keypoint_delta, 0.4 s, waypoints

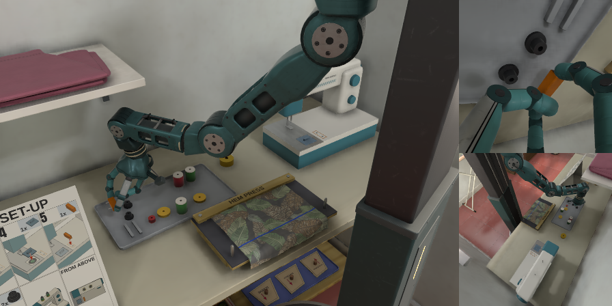R -319 730 869, -42 88 -23, -76 -48 -45, 40, tips 0 17 124, 29 17 154, -30 17 154. Base. Camera 771, -1 55 83, 100 2 0

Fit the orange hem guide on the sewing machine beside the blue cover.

R559471622544505533561543538t500500500i490494497m511494497 B500500500
